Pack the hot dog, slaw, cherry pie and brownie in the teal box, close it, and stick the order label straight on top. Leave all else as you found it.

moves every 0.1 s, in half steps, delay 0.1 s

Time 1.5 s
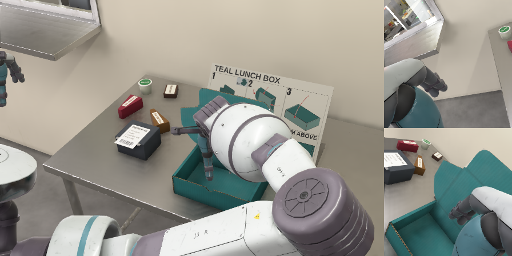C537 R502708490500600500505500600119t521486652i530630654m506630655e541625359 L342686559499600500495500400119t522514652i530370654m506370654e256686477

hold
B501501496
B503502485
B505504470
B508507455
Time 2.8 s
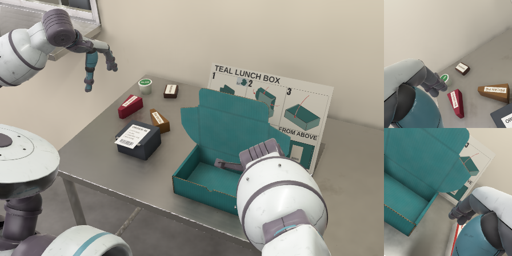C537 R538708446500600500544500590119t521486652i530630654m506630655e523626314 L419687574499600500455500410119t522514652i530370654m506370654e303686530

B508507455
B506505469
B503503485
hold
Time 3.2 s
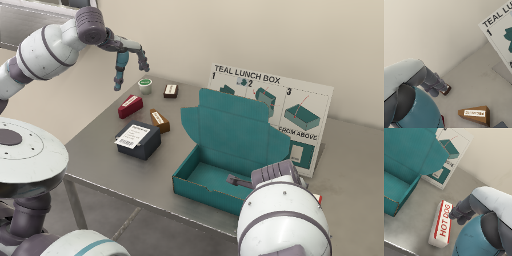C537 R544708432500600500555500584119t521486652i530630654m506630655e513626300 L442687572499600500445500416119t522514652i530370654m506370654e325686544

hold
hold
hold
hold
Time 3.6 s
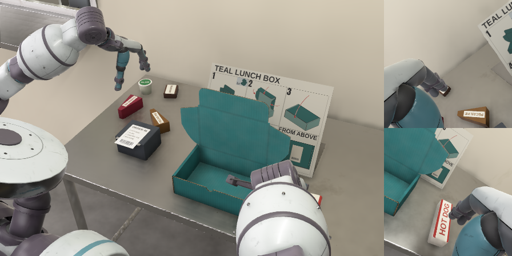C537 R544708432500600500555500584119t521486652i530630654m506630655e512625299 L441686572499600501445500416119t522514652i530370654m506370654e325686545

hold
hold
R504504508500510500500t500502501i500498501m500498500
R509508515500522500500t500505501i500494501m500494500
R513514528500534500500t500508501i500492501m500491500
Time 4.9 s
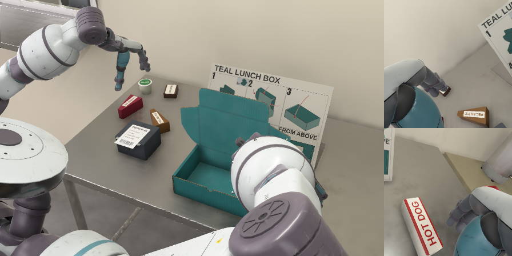C537 R553717448499600500598501521081t522509653i530609655m506610654e525612338 L441687572499600501445500416119t522514652i530370654m506370654e326687545

R525524545499560497500t500510500i500492500m500494500e552536603
R523522541498554499500t500501500i500499500m500499500e544538593
R520520535500548500500t500497500e533534577
R515514524500536500500e526530555
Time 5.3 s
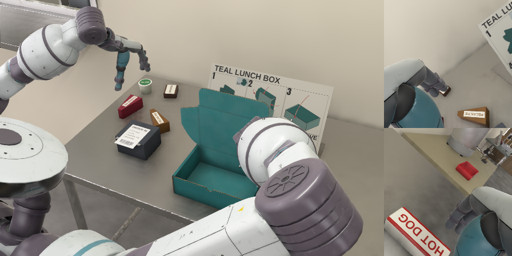C537 R559722459500600500597500474069t522515654i530604655m506605655e537620363 L441687572499600501445500416119t522514652i530370654m506370654e326686545

R509510515500524500500e517522540
R504504508500512500500e506508523
Re499500509
hold
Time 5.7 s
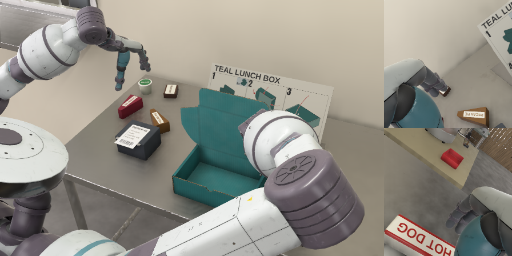C537 R561724462500600500591500460075t521511654i530606655m506606654e539623368 L441686572499600501445500416119t522514652i530370654m506370654e325686545

R500500500
R502502501
R511516505
R523532508
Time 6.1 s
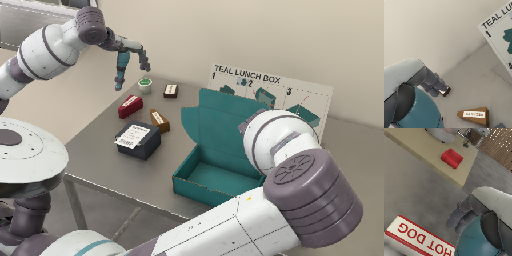C537 R562724462500600500592500460075t521510654i530606655m506606654e540623368 L441686572499600501445500416119t522514652i530370654m506370654e326686545

R536552514
R541564517500498500500
R530572513
R516568505
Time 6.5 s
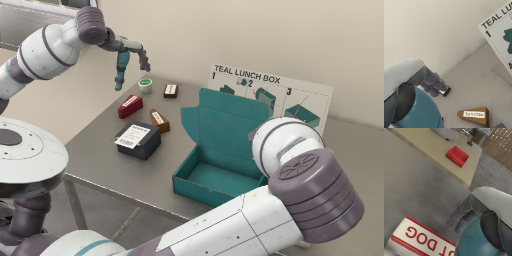C537 R568735465499600500592501460075t521510654i530606655m506606654e542627373 L441687572499600501445500416119t522514652i530370654m506370654e325686545

R504556501501500498500
R501542498
R500524500
hold
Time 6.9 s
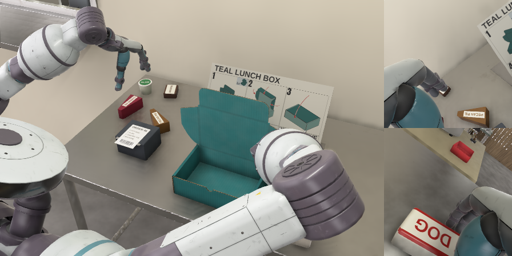C537 R570746465500600500592500460075t521510654i530606655m506606654e544632378 L441686572499600501445500416119t522514652i530370654m506370654e326686545

hold
hold
hold
Rt500501500i500499500m500498500
Rt500504500i500496500m500495500
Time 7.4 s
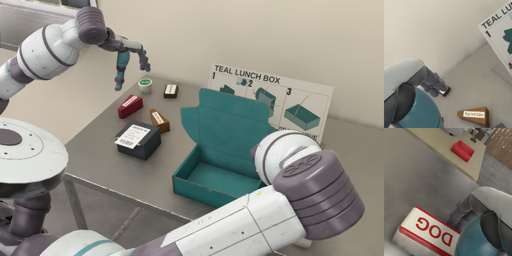C537 R569746466500600500592500460075t521511654i530606655m506606654e545632378 L441686572499600500445500416119t522514652i530370654m506370654e325686545

hold
Rt500504500i500496500m500495500
Rt500504500i500495500m500495500
Rm500495500
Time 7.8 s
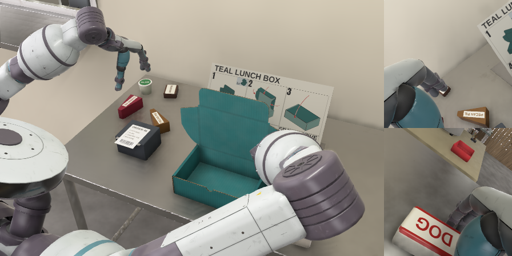C537 R569746466500600500592500460065t522515654i530601655m506599655e545632378 L441686572499600500445500416119t522514652i530370654m506370654e325686545

Rt500503500i500495500m500495500
Rt500504500i500495500m500495500
Rt500504500i500495500m500495500
Rt500504500i500494500m500499500
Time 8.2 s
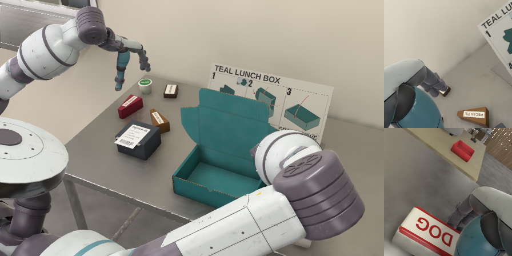C537 R570746466500600500592500460055t522519654i530594655m506594655e545632378 L441686572499600500445500416119t522514652i530370654m506370654e325686545

Rt500499500i500494500
Rt500503499i500498499m500498499
Rt500511499i500494499m500496499
Rt501519497i500490498m500494499
Rt501520497i500489498m500494499
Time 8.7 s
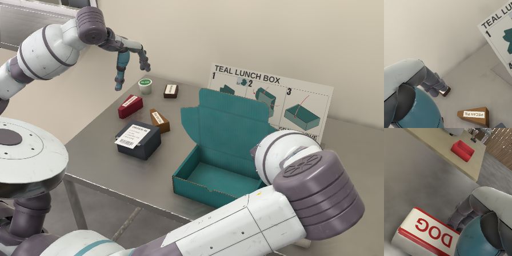C537 R569746466500600500592500460052t522520653i530592655m506593654e545632378 L441686572499600500445500416119t522514652i530370654m506370654e325686545

Rt501520497i500487498m500492499
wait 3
R500480500
R498456499500498500500
R492430502500492500500
R483420503500482500500
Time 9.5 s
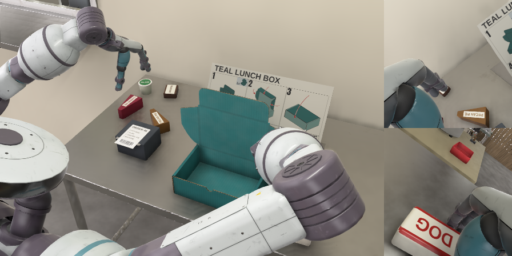C537 R570742466500600500592500461051t522521653i530591655m506592655e544631376 L442687572499600500445500416119t522514652i530370654m506370654e326686545

R472424510500466500500
R462436514500450500500
R456446516500442500500
R455448518500442500500
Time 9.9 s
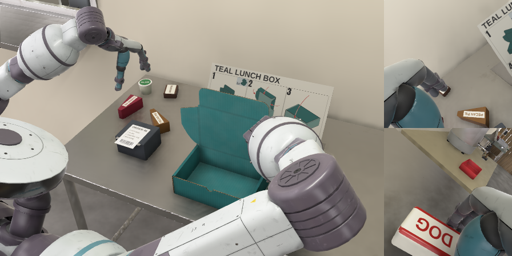C537 R563726468500600500599500488051t522521653i530591655m506592655e541625363 L441687572499600500445500416119t522514652i530370654m506370654e325686545

R451452523502442501500
R445458529501442503500
R437470538501442503500
R429478547502442501500
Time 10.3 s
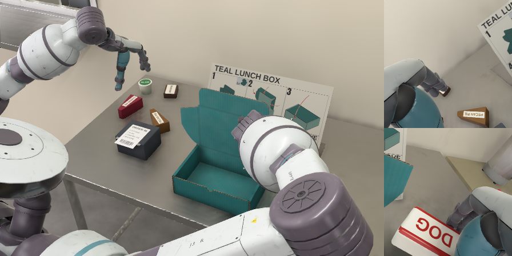C537 R554718472500600499597500524051t522521653i530591655m506592655e540625356 L441686572499600500445500416119t522514652i530370654m506370654e325686545

R419490557502440501500
R412498564502440501500
R408510571501444503500
R407516576501448503500e506502557
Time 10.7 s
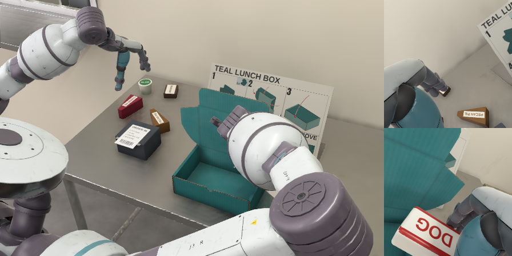C537 R538715483501600499578500562051t522521653i530591655m506592655e540625358 L441686572499600501445500416119t522514652i530370654m506370654e326686545

R416520569501454503500e505504561
R430518559503462502500
R447514544503474502500
R463512531502482504500
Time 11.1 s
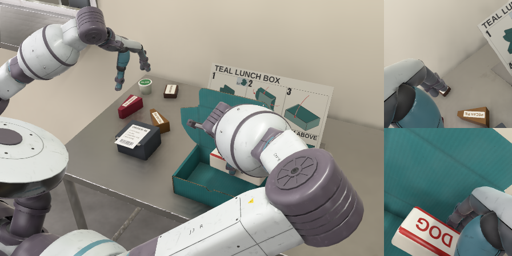C537 R521718497501600499554500584051t522521653i530591655m506592655e540624370 L441687572499600500445500416119t522514652i530370654m506370654e326686545

R479506517501490503500
hold
R500500500502500501500
hold
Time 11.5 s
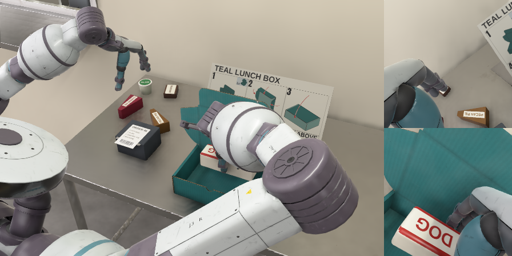C537 R516720501500600499546501589051t522521653i530591655m506592655e540624375 L441687572499600500445500416119t522514652i530370654m506370654e326686545

hold
R494516501
R491534503500498500500
R493546503
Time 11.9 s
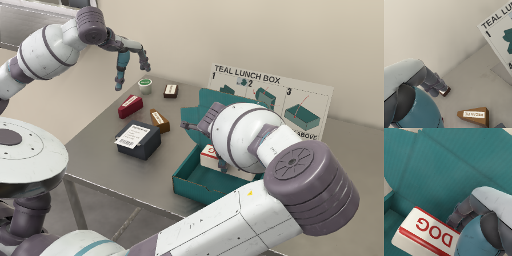C537 R515722501500600500546500589051t522521653i530591655m506592655e541625376 L441686572499600501445500416119t522514652i530370654m506370654e325686545

R499546502t502520497m500492498
R500548500
R498552499
R500556500
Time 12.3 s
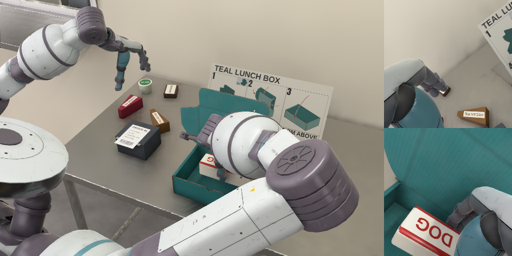C537 R515732501500600500546500589051t522521653i530591655m506592655e543629380 L441686572499600501445500416119t522514652i530370654m506370654e325686545

R500556500
R500550500
R500540500
R500522500
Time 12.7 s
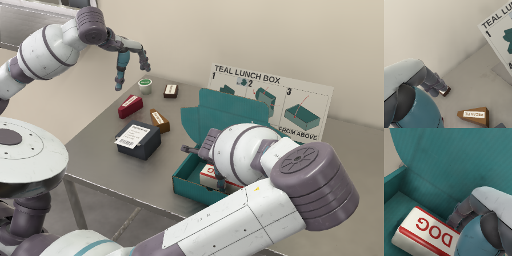C537 R515742501500600500546500589051t522520653i530591655m506592655e545633384 L441687572499600501445500416119t522514652i530370654m506370654e325686545

hold
R498500499
hold
Rt501515498i499491498m500494498
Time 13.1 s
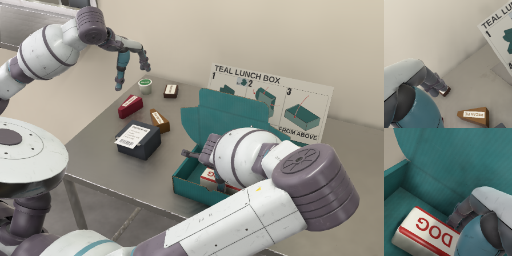C537 R515745501500600500546500589051t522520653i530591655m506592655e545635385 L441686572499600501445500416119t522514652i530370654m506370654e325686545

Rt500505500i500497500m500498500
Rt500499500i500501500m500501500
hold
Ri500501500m500501500
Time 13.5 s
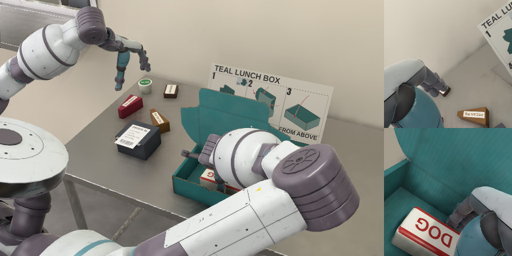C537 R515745501500600500546500589054t522519654i530593655m506593655e545635385 L441687572499600500445500416119t522514652i530370654m506370654e325686545

Rt500499500i500501500m500501500
Rt500498500i500503500m500503500
Rt500494500i500508500m500508500
hold
Rt499498500
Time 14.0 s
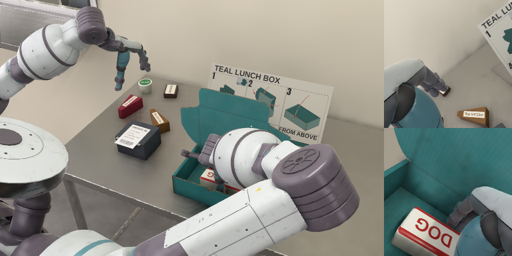C537 R515745501500600500546500589066t522514654i530600655m505600655e545635385 L441686572499600500445500416119t522514652i530370654m506370654e325686545

Rt499501500
hold
R500500500501500498500
R499496497509500494500
R499490494518500490500
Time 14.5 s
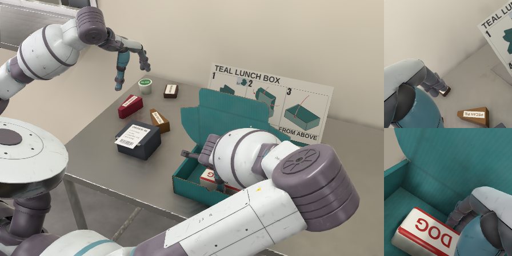C537 R515745501501600502546497589067t521514654i530601655m505601655e546635384 L441687572499600500445500416119t522514652i530370654m506370654e325686545

R497484491532500485500
R494482491539500480500
R497482498546494477500
R501486506548486479500
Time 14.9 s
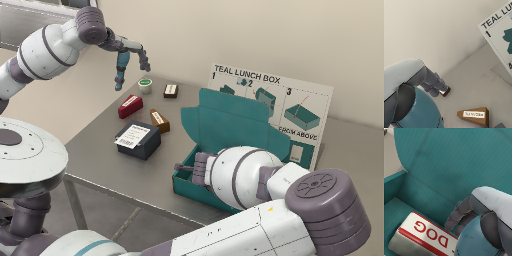C537 R514741500512597523544474586067t521514654i530601655m505601655e550642377 L441686572499600500445500416119t522514652i530370654m506370654e325686545

R503488509549478480500
R507490512548476481500
R510494514546476485500
R512496518542476487500
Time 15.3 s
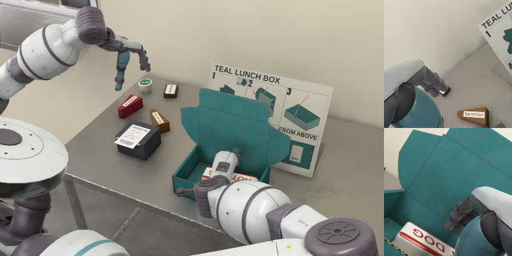C537 R515738504519581555526442577067t521514654i530601655m505601655e557661366 L441686572499600501445500416119t522514652i530370654m506370654e325686545

R515500517540476490500t500501500
R517500518538478494500
R515500514532482495500
R511500509524486496500t500501499
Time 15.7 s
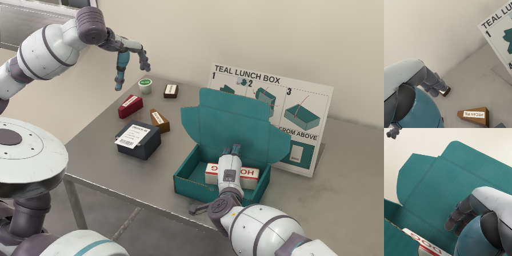C537 R518736509514563577511422562067t521514654i530601655m505601655e559677358 L441686572499600501445500416119t522514652i530370654m506370654e325686545

R506502506513492499500
hold
R501500503503500499500
Rt500500501
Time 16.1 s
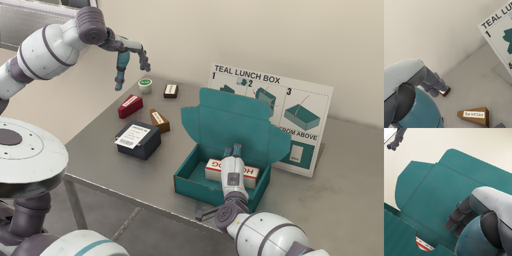C537 R518736510510556582507417556067t521515653i530601655m505601655e559682356 L441686572499600501445500416119t522514652i530370654m506370654e325686545

hold
R501498498499500502500 L501502503t500499500i500501500m500502500
R494486494492500502500t500501500 L498506513500502500500t500495501i500505501m500505500
R487472487482500502500 L495510526502504501500t500492501i500508501m500508500
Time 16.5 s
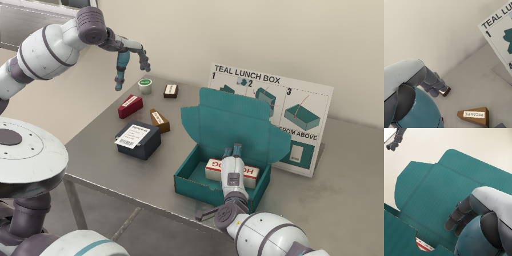C537 R518736510510557582508418556067t521514654i530601655m505601655e559683356 L441687572499600501445500416119t522513652i530372654m506371654e325686545

R482460483473500504500e491456473 L494514534503506499500t500490501i500509501m500510500
R480456482469500504500 L493516536503506499500t500490500i500510500m500511500
R482456483469500504500 L495516537504506501500t500490500i500510500m500511500
R492456483472498503500 L495514537504506501500t499490500i500510500m500511500
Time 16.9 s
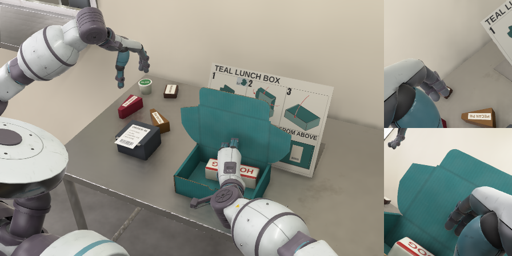C537 R514728505509573568509431572066t521515653i530601655m505601655e557670352 L440690580499600502441501419092t522499653i530386655m506385654e324689544

R500460481473498504500 L495516537t499494500i500509500m500505500
R503462481473498504500 L496516536503504499500t500495500i500503500m500505500
R503462481473498504500 L496514536504506501500t501500500i500499500m500501500
R515462477477496502500 L494516539504508501500t500493500i500503500m500503500
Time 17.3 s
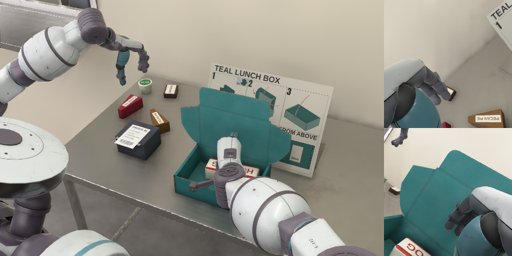C537 R515720501506584554509446584066t521515653i530601655m505601655e552653348 L439693588499600505438503421079t521492653i530393655m506393654e323691544

R538466468483492501500 L493520548504508501500t500498500i500502500
R558472459487488501500 L492522552504508501500t500496500e494506498
R567474456490486501500 L493524555504508501500t500490500i500506500m500505500e494506498
R575472451490486501500 L491524561506510499500t500501500i500500499m500501500e494508498
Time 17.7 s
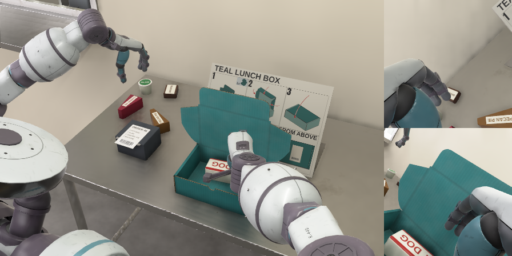C537 R525714492501589546503454589066t521515653i530601655m505601655e544639339 L438697598498600507434504425070t522486653i530396655m506395654e322692544

R580468447488486500500 L491530568506510499500t500503500i500499500
R588464443487484498500 L488532576507512500500i500497500
R600462434487480498500 L488538583507512500500
R609462428487478498500e434412521 L488540591507514500500
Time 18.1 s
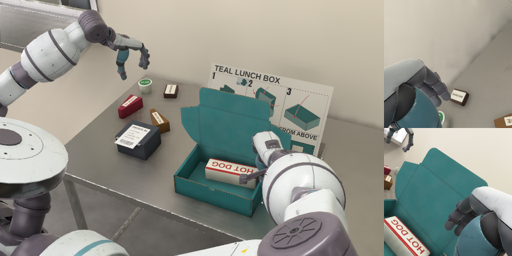C537 R539708482498591541494459591066t521515653i530601655m505601655e533622336 L436703612499599511428506431073t521489653i530395655m506395654e322694544

R612464425484478499500e452436526 L489540593508514498500
R610464427482480498500e473462523 L487540592510514499500
R608464427483480496500e499494509 L487542592510514499500
R608466427485478497500e513510506 L488540588510514499500
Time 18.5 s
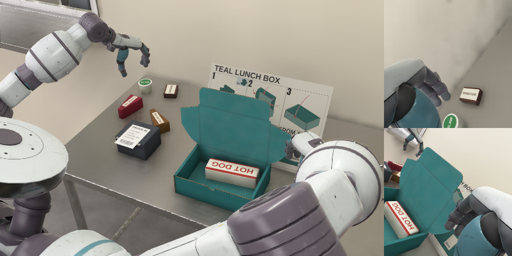C537 R564698464493595532478467592066t521515653i530601655m505601655e524610338 L433713633500599516421510440074t521489653i530395655m506395654e327698545

R609468425485478497500e517512518 L490536582508512498500
R600470432485482497500 L491532573507510500500
R585474443486484496500 L491528561506510499500
R567480456488486497500 L493520548506508499500
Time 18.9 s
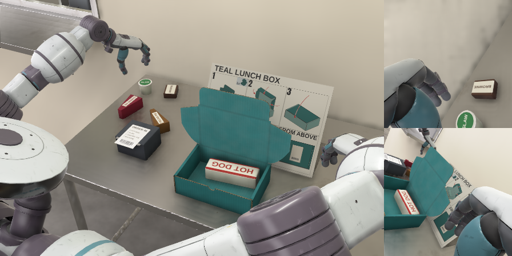C537 R582692451491597525466474590066t521515653i530601655m505601655e526612339 L431719647501598519416512447074t521489653i530395655m506395654e332700546

R551486466489490498500 L495516537506506499500
R533494479494494498500 L498510525
R515500491
hold
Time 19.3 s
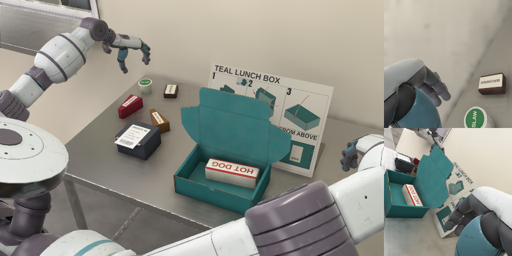C537 R592689445491598520459478589066t521515653i530601655m505601655e529614343 L430722654503598522414514450074t521489653i530395655m506395654e337701547

hold
hold
hold
hold
hold
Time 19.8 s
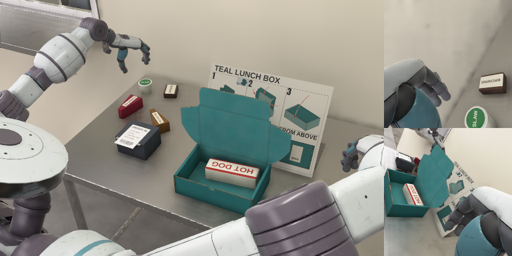C537 R592689445491598519459479589066t521515653i530601655m505601655e529614344 L430722654503598522414514450074t521489653i530395655m506395654e337701547

hold
R485506512500498500500t500501500i500498500m500498500 L503504499
R467514524500496500500t500505500i500495500m500494500 L506508499
R446520539500494500500t500508500i500492500m500491500 L507514500
R431524550500492500500t500511500i500490500e501500503 L509516501
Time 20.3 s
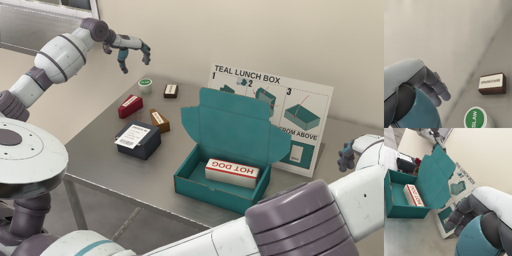C537 R589690447491598519458479588062t521517653i530599655m506599655e529614344 L431722654503598522414514450074t521489653i530395655m506395654e338701547

R416528562500490500500t500504500i500494500m500494500e507508500 L510518499
R407534568500488500500t500503500i500495500m500495500e508504510 L513520499
R401536571500488500500t500499500m500499500 L514522500
R397536573502488501500t500504499i500495499m500498499 L514526500
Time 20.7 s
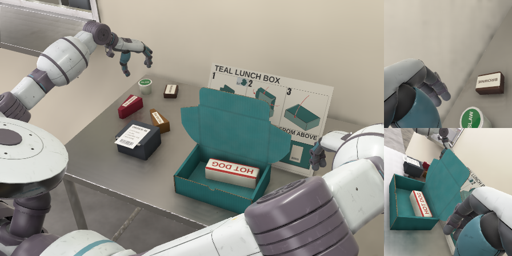C537 R572696459490598518452480586045t522525653i530590655m506590655e529614346 L433726654503598522414514450074t521489653i530395655m506395654e338703547

R397536573502488501500t500501500i500499500e516516523 L513532499
R400538573502488501500t500501500e520518528 L513532499e503508499
R401538571502490501500t500504500i500498500m500498500e516510541 L513530499
R398536575502490501500t500501500i500501500m500500501e517512547 L510526499
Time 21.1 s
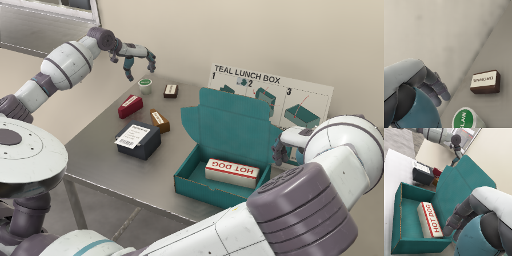C537 R551704474489598516445480581041t522526653i530587655m506588654e532615353 L435732654503598522414514450074t521489653i530395655m506395654e340705546

R398538575502488501500t500501500e523524549 L506530499
R400538576502488501500m500501500e520520561 L504528501
R400538576502488501500e520524564 L503524499
R400538576503488499500e524530566 L500522500
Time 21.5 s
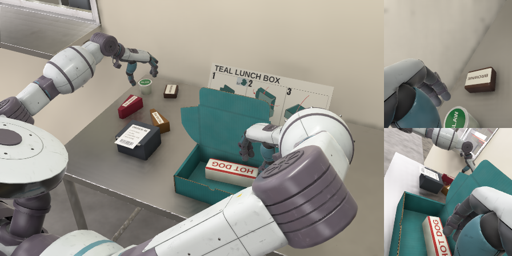C537 R530712489487598515439480577040t522528653i530588655m506588655e535617365 L437738653503598522414514450074t521489653i530395655m506395654e340707546

R404538573504490501500e527540565 L497522501
R406534570503490502500e524540569 L500518500
R416532562502490501500e520540564 L500518500
R431526555502492501500e517538559 L502514501
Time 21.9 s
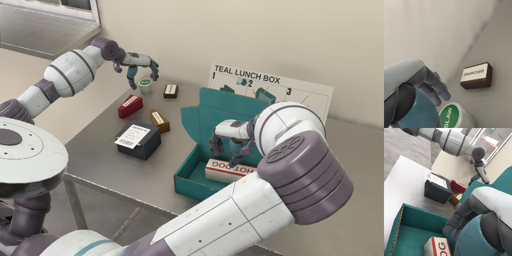C537 R510720504486598514433480571040t522528653i530588655m506589654e539623379 L437742653503598522414514450074t521489653i530395655m506395654e340709546

R449520541503494502500e516536541 L500514500
R464514529e509524530 L500508500
R481508514502498501500e506514516 L498504499
hold
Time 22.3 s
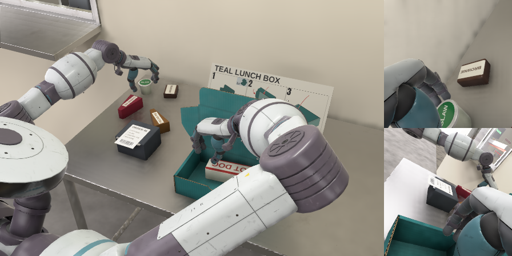C537 R499724513485598514429480568040t522528653i530588655m506589654e541628389 L437745654503598522414514450074t521489653i530395655m506395654e340710546

hold
hold
R500522500 Lt500498500i500501500m500502500
R501546498 Lt500495500i500505500m500505500
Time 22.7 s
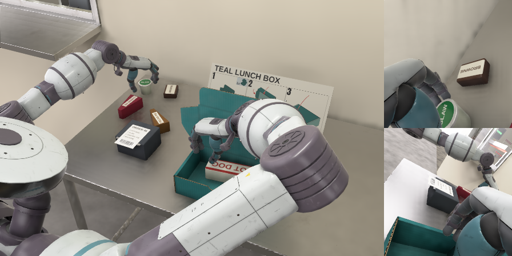C537 R498724513485598514429480567040t522528653i530588655m506589654e541629390 L437745653503598522414514450074t521489653i530395655m506395654e340710546

R501566498 Lt500495500
R502570501 Lt500495500i500505500m500505500
R500568500 Lt500496500i500505500m500505500
R500558500 L500500500t500496500i500505500m500505500
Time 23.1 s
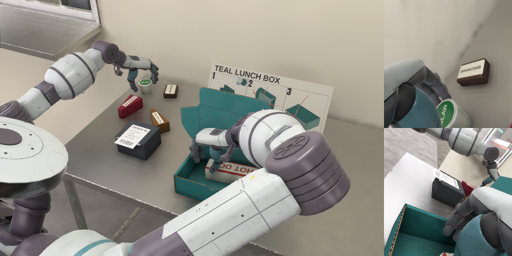C537 R498736513485598514429479567040t522528653i530588655m506589654e544635393 L437745654503597522414514450064t522484653i530400655m506400655e340710546

R504538501 Lt500496500i500505500m500505500
R511520505 Lt500496500i500505500m500505500
R516508508500506500500 Lt500496500i500505500m500505500
R517502511500512500500 Lt500496500i500506500m500505500
